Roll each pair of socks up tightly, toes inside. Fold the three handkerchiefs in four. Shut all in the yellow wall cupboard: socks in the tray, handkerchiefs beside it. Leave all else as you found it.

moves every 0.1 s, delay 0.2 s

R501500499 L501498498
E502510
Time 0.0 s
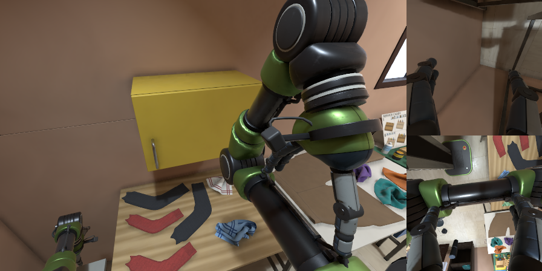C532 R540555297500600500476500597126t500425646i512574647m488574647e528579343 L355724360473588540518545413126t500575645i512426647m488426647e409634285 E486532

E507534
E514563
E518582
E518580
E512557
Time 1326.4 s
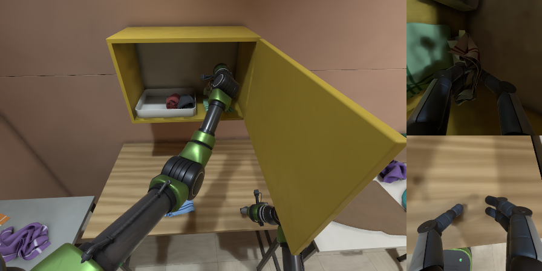C539 R555692355508580560599486506039t500471646i512528647m488527647e555665240 L516585455496560580498420560000t500509647i512493648m488492648e484603329 E507539

L500511490491500499500
L499512489491500499500
L499512489491500500500
L499509492493500500500
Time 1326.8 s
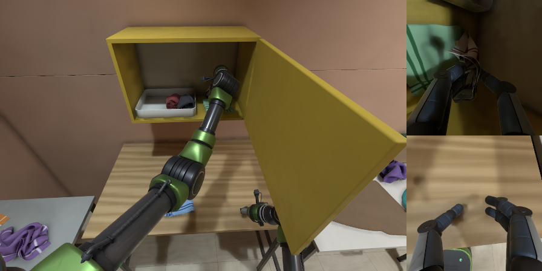C539 R555692355508580560599486506039t500471646i512528647m488527647e555665240 L516589452497568573497427568000t500508647i512493648m488492648e484603329 E507539

hold
hold
hold
hold
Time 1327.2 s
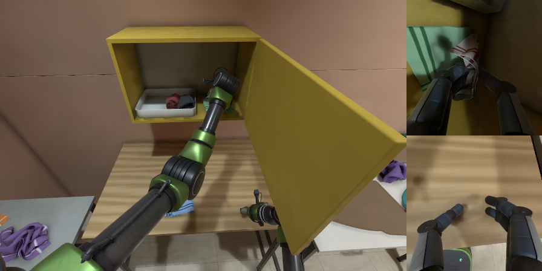C539 R555692355508580560599486506039t500471646i512528647m488527647e555665240 L516592450497573568497432573000t500508647i512493648m488492648e484603329 E507539

hold
hold
L498499498
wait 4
L499503496497500500500
L499508493494500500500
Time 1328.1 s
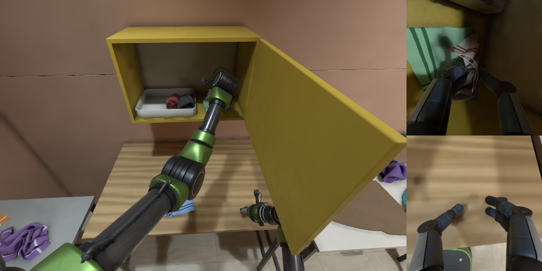C539 R555692355508580560599486506039t500471646i512528647m488527647e555665240 L516592450497573568497432573000t500508647i512493648m488492648e484603329 E507539

L499511491492500499500
L499512491491500499500
L499510492491500499500
L499509492491500500500
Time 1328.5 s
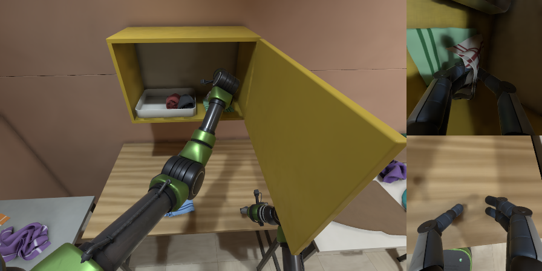C539 R555692355508580560599486506039t500471646i512528647m488527647e555665240 L516595449497576564497436576000t500508647i512493648m488492648e484603329 E507539

L499507493491500500500
L499506493491500500500
L499505494491500499500
L499506494492500499500
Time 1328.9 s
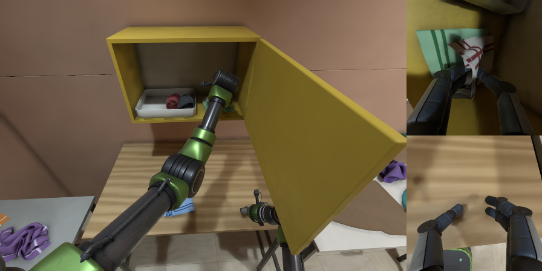C539 R555692355508580560599486506039t500471646i512528647m488527647e555665240 L516599446497583556497444583000t500508647i512493648m488492648e484601330 E507539

L499506493492500500500
L499506493493500500500
L500505493493500500500
L500504493494500499500
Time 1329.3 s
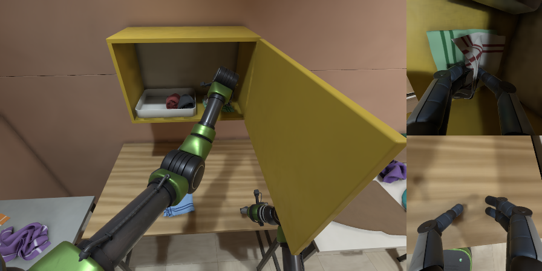C539 R555692355508580560599486506039t500471646i512528647m488527647e555665240 L516601444498588548497452588000t500508647i512493648m488492648e484598331 E507539

L499503495495500500500
hold
L499500498499500500500
L499499498
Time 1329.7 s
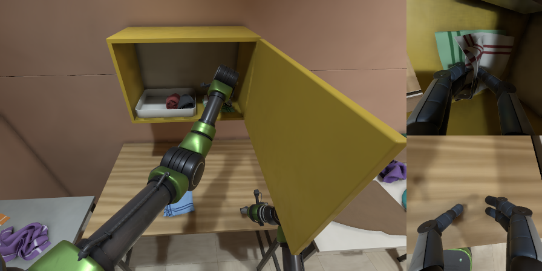C539 R555692355508580560599486506039t500471646i512528647m488527647e555665240 L516603442498591542496458591000t500508647i512493648m488492648e484596332 E507539

hold
hold
L499498497501500500500
L499498495502500500500
L499498494503500500500
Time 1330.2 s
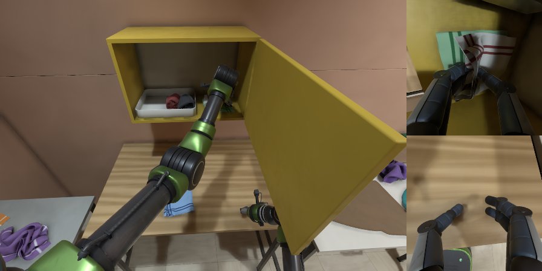C539 R555692355508580560599486506039t500471646i512528647m488527647e555665240 L516603442498591541496459591000t500508647i512493648m488492648e484595332 E507539

L499498493503500500500
L499498493503500500500
L500498493503500500500
Lt500489495i500508496m500509496
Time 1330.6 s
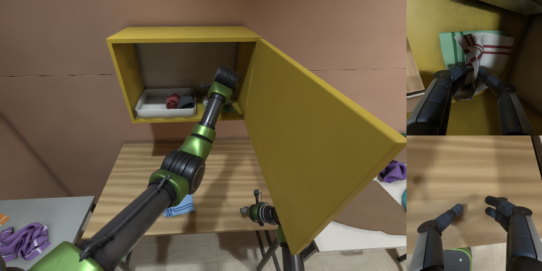C539 R555692355508580560599486506039t500471646i512528647m488527647e555665240 L516603441498590544496456590000t500508647i512493648m488492648e484599331 E507539

L499498497t500496497i500503497m500504497
L499498498t500505499i500495499m500495499
L499497498t500502499i500499499m500499499
L499497498t500509499i500491499m500492499
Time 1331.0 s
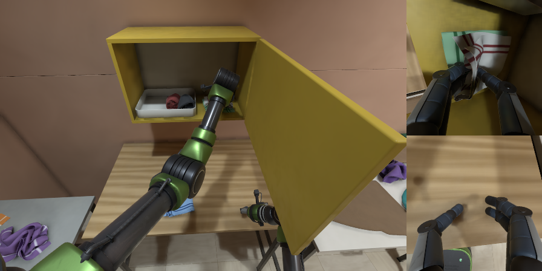C539 R555692355508580560599486506039t500471646i512528647m488527647e555665240 L516602440498589545497454589000t500509646i512492647m488492648e484602330 E507539

Lt500504500i500496500m500497500
L499497498t500508500i500492500m500492500
L499497498t500504500i500496500m500496500
L499497497t500507500i500493500m500493500
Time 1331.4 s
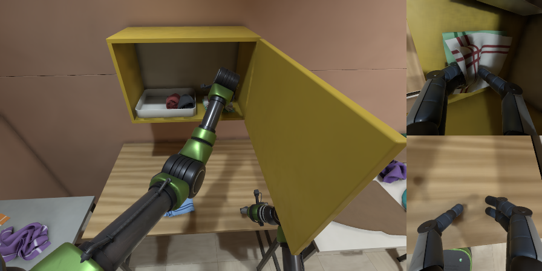C539 R555692355508580560599486506039t500471646i512528647m488527647e555665240 L516602439498589545497455589012t500515645i512486646m488486647e484601330 E507539

L499497497t500503500i500496500m500496500
L499497497t500506500i500494500m500493500
L499497497t500504500m500496500
Lt500506500i500494500m500494500
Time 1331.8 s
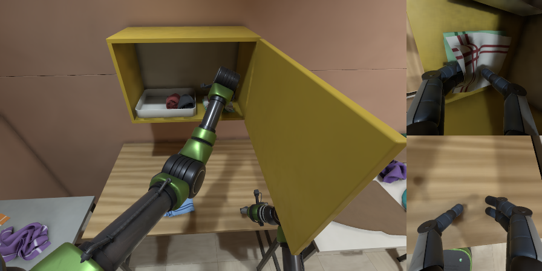C539 R555692355508580560599486506039t500471646i512528647m488527647e555665240 L516601439498589545497454589025t500521645i512480646m488480647e484601330 E507539

L499498497i500496500
L499498496t500505500i500494500m500494500
L500497496i500496500m500496500
L500497496t500505500i500494500m500494500
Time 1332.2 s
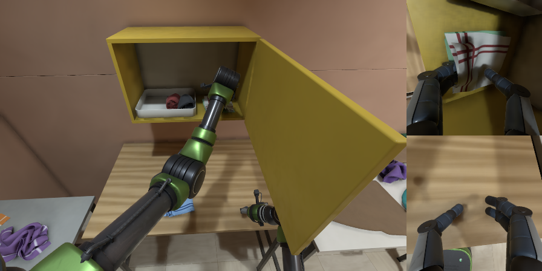C539 R555692355508580560599486506039t500471646i512528647m488527647e555665240 L516601439498589545497455589037t500527645i512474646m488474647e484601330 E507539

L500497496i500496500m500496500
L499497496t500506500i500494500m500494500
L499497496t500504500i500497500m500497500
L499497496t500506500i500495500m500495500
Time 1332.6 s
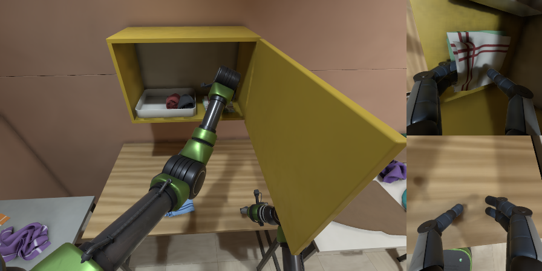C539 R555692355508580560599486506039t500471646i512528647m488527647e555665240 L516600438498589545497455589047t500532645i512468647m488468647e485602329 E507539

L499498495t500504500
L499498495t500506500i500494500m500494500
L499498495t500503500i500496500m500496500
L499497495t500505500i500494500m500494500
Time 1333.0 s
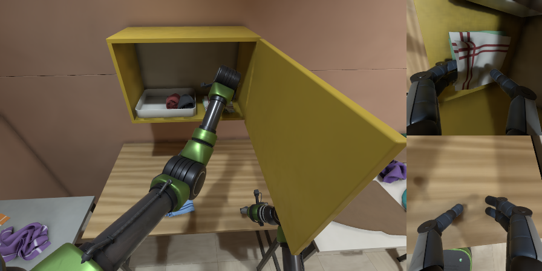C539 R555692355508580560599486506039t500471646i512528647m488527647e555665240 L516599437498589545497455589058t500538645i512464647m488464647e485602329 E507539

L499497495i500496500
L499497494t500506500i500494500m500494500
L499497494
hold
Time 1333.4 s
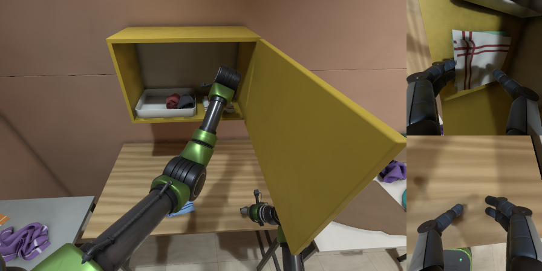C539 R555692355508580560599486506039t500471646i512528647m488527647e555665240 L516599435498589545496455589069t500543645i512458647m488458647e485603329 E507539

hold
hold
hold
L500498489502500500500
L500496480503500500500
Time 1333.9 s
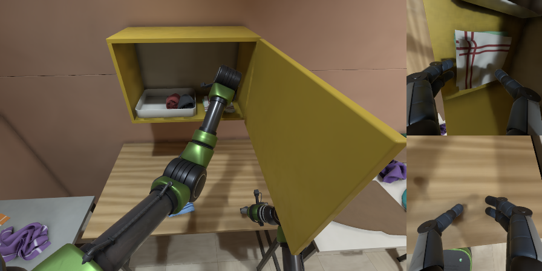C539 R555692355508580560599486506039t500471646i512528647m488527647e555665240 L516598434498589545497455589076t500547645i512454647m488454647e485604328 E507539

L500495471504500500500
L499495468505500500500
L498496466505500500500
L498497465505500500500
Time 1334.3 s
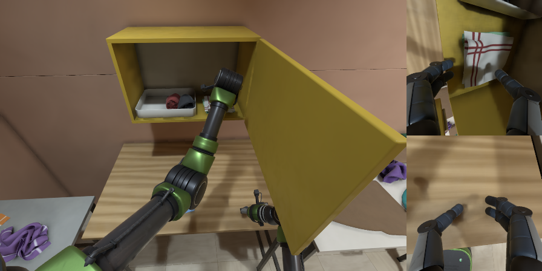C539 R555691355508580560599486506039t500471646i512528647m488527647e555665240 L516597428498587548497452587076t500547645i512454647m488454647e486609326 E507539

L496498465506500501500
L496501465506500501500t500499500i500501500m500501500
L495505464507500501500
L493510465508499500500
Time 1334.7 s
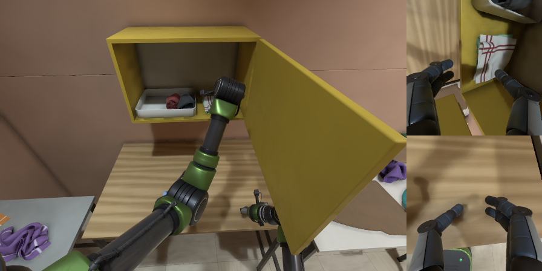C539 R555692355508580560599486506039t500471646i512528647m488527647e555665240 L516596417498584554497446584076t500547645i512454647m488454647e486618320 E507539

L492516465509499500500
L490520465510500500500t500499500
L489523465510500501500t500496500i500503500m500503500
L489524467510500501500t500499500i500501500m500501500
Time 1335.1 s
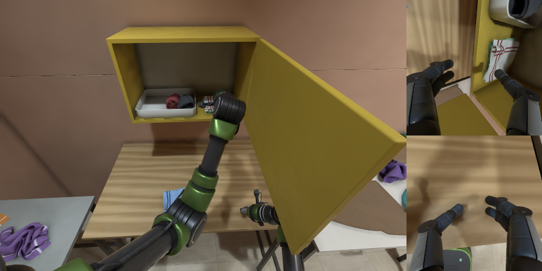C539 R555692356508580560599486506039t500471646i512528647m488527647e555665240 L514600406498578562497438578074t500546645i512455647m488455647e485630311 E507539

L492517476
L495510486
hold
R500500499
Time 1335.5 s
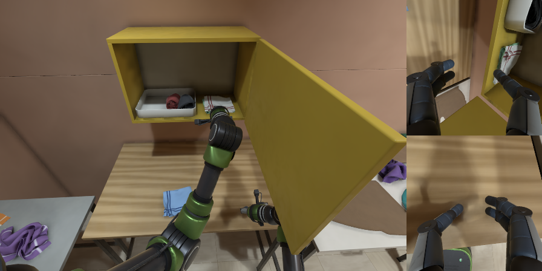C539 R555691356508579560599486506039t500471646i512528647m488527647e555665240 L511607397497572570497430572071t500545645i512456647m488456647e480643299 E507539

hold
L499499499
L497503493502500500500
L493510484504500500500
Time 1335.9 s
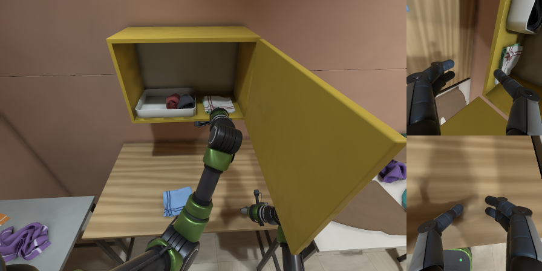C539 R555692355508580560599486506039t500471646i512528647m488527647e555665240 L511608396497572570497430572072t500545645i512456647m488456647e480644298 E507539

L489519474507500500500t500499500i500501500m500501500
L486523469508500500500
L484526467508500500500t500497500i500502500m500502500
L483527468508500501500t500499500i500501500m500501500
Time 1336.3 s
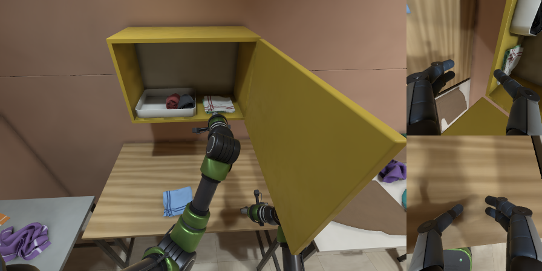C539 R555692355508580560599486506039t500471646i512528647m488527647e555665240 L509611391497568573497427568071t500545645i512457647m488457647e477648293 E507539

L483528468508500501500t500498500i500502500m500502500
L482529469508500501500t500499500i500501500m500501500
L482529469508500500500
L482530469508500500500
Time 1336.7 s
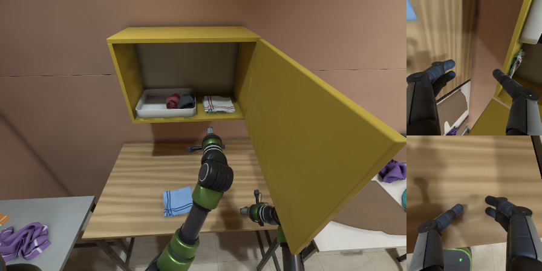C539 R560689349508580560599486505039t500471646i512528647m488527647e559662234 L509617375497561579498421561068t500543645i512458647m488458647e472655273 E507539

L483530468507500500500i500501500m500501500
L484531468507500500500
L484531469506500500500t500497500i500502500m500502500
L485532470506500501500t500499500i500501500m500501500
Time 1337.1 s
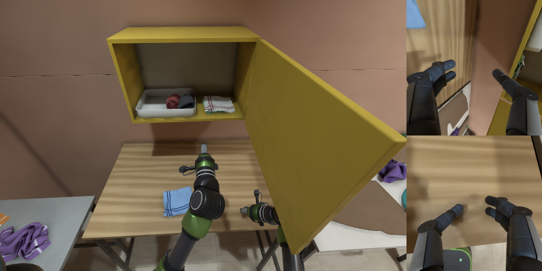C539 R554690351508580560599486505039t500471646i512528647m488527647e554664236 L498629367497554584498416554067t500542645i512458647m488458647e455662259 E507539

L485532471505500501500t500498500i500502500m500502500
L485533471504500501500t500501500i500501500m500501500
R496499501 L485533471504500500500t500499500
R489499503 L485533471504500500500t500499500
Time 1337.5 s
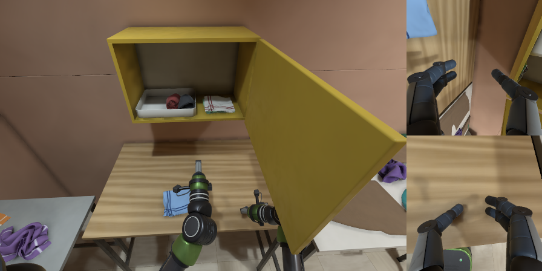C539 R554690352508580560599486505039t500471646i512528647m488527647e555664236 L493639358497548588499412548064t500541646i512460647m488460647e443664245 E507539

R481499506 L486533472504500500500i500501500m500501500
R476499507 L487534472504500500500
R474499508 L487534472504500500500
R472499508 L488533472504500500500
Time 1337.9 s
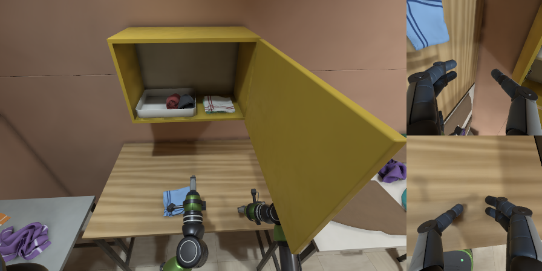C539 R551690353508580560599486505039t500471646i512528647m488527647e554664237 L488650349497544590499410544063t500540646i512460647m488460647e431662234 E507539

R472499508 L489532472504500500500i500501500m500501500
R471499508 L490531472504500500500
R470498508499499500500 L491530472t500497500i500502500m500502500
R468498509 L492530472503500500500t500494499i500504499m500504499
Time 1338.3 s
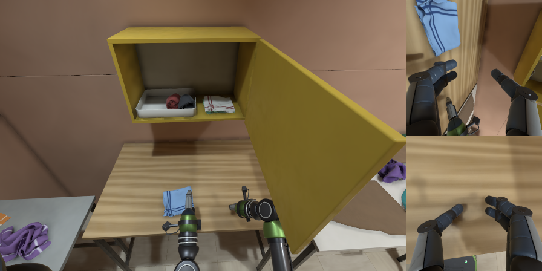C539 R542690356508580560599486505039t500471646i512528647m488527647e554664239 L484661340497540592498408540062t500540646i512461647m488461647e421659227 E507539

R467497509498499500500 L492529472503499500500t500498500i500502500m500502500
R466496509497499501500 L493528471503500501500t500501500i500500501m500500499
R466495509497499501500 L494527471i500499500m500499500
R466496508496499501500 L495526471502500501500
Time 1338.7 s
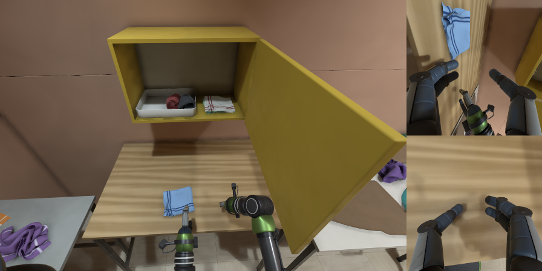C539 R531690359508581559599485506039t500471646i512528647m488527647e553663244 L482671331497537593498407537056t500536645i512464646m488464646e413656225 E507539

R466496508 L495525472502500500500
R465496508497499501500 L495524472
R464495508497499501500 L495524473502500500500t500499500i500501500m500501500
R464495508496498500500 L496523473502499500500
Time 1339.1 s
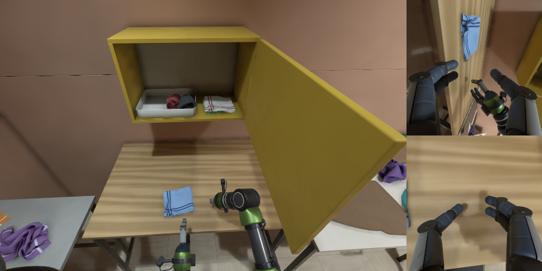C539 R520689362507583556599486508039t500471646i512528647m488527647e551662250 L480680322497534594499406534058t500538645i512463646m488463646e407654229 E507539

R464496507496498500500 L497522474502499500500
R464495507 L498521475
R464495507497499501500 L498521475501500500500
R465495507497499501500 L498520476501500500500
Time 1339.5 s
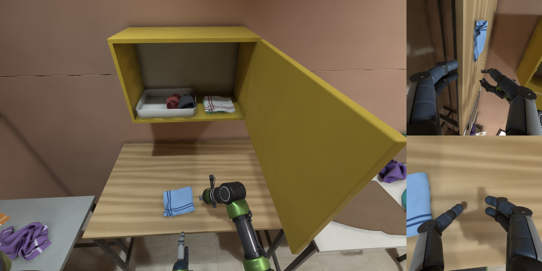C539 R508688365506585552599487510039t500471646i512528647m488527647e547660257 L478688313496532595499405532057t500537645i512464646m488463646e403654237 E507539

R465496507497499501500 L498515480
R465496506497498501500 L499509488
R466497505497498500500
R467497505497498500500
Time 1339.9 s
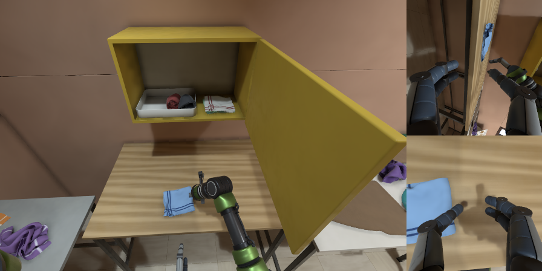C539 R496687368505587549599488511039t500471646i512528647m488527647e542658264 L478694305497531595499405531057t500537645i512464646m488463646e403654246 E507539

R467497505497499500500
R468498505497499501500
R469499504 L501500499501500500500
R471501504499498501500
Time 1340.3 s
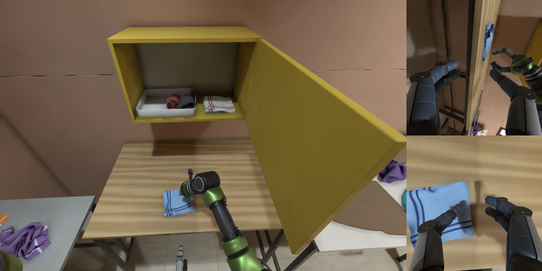C539 R485686370505589546598488513039t500471646i512528647m488527647e537654270 L478694305496531595499405531057t500537645i512464646m488463646e403654247 E507539

R472503503499498500500
R474505503499498500500
R474506503
R476507502499498501500
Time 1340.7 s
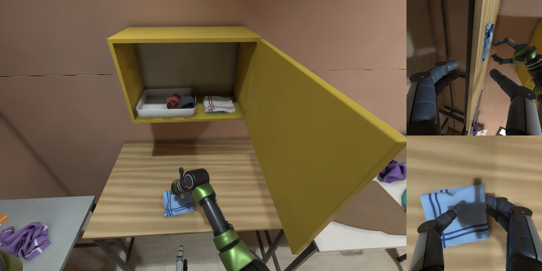C539 R475687371504590544598489515039t500471646i512528647m488527647e532651274 L478695305496530595499405530057t500537645i512464646m488463646e404654247 E507539

R481505501
R488503500
hold
hold
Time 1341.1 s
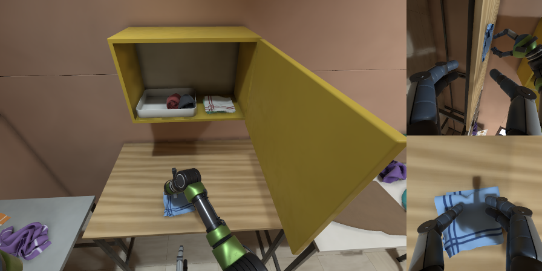C539 R468689372503590543598489517039t500471646i512528647m488527647e528648277 L478695305496530595499405530057t500537645i512464646m488463646e404654247 E507539

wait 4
R502500499 L502500499
L503500499
hold
hold
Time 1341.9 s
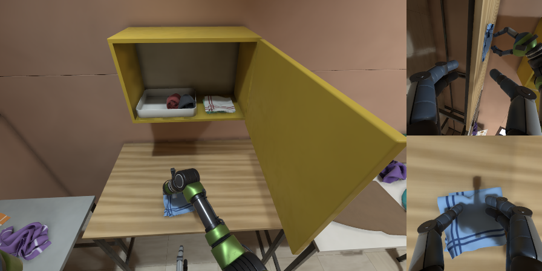C539 R467689372502590543598489517039t500471646i512528647m488527647e527647278 L478695305496530595499405530057t500537645i512464646m488463646e404655247 E507539

hold
R501501499
R501502498
R501504498
R500505499
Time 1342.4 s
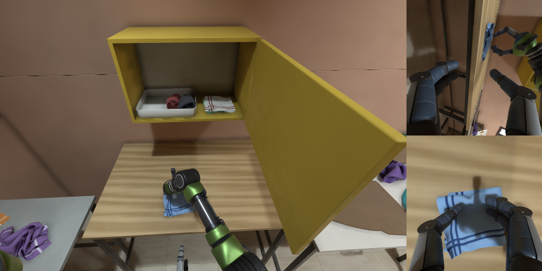C539 R467689372502590543598489517039t500471646i512528647m488527647e527648278 L478695305496530595499405530057t500537645i512464646m488463646e404655247 E507539

R500506499
R500506499
R500506499
R500506499
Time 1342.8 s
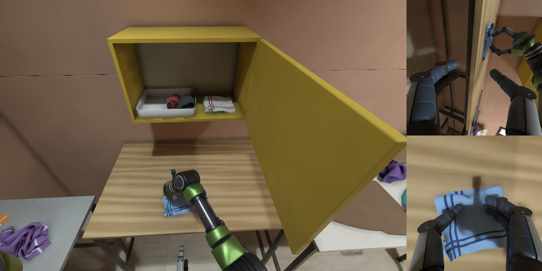C539 R467691372502590543598489517039t500471646i512528647m488527647e527648277 L478695305496530595499405530057t500537645i512464646m488463646e404655247 E507539

R500506499
R500505499
hold
hold
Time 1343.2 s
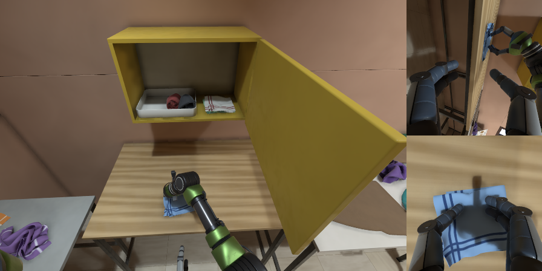C539 R467694372502590543598489517039t500471646i512528647m488527647e527648277 L478695305496530595499405530057t500537645i512464646m488463646e404655247 E507539

hold
R501500499t500499500
R501502499
R501504499
R501505499
hold
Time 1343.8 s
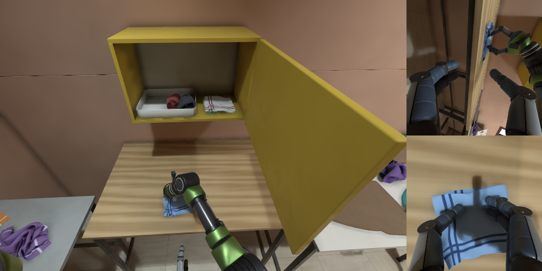C539 R467695372502590543598490517039t500472646i512528647m488527647e527648277 L478695305496530595499405530057t500537645i512464646m488463646e404655247 E507539

hold
R502503499
R502502497t500497501m500501500
R503502495
R503503493499501500500
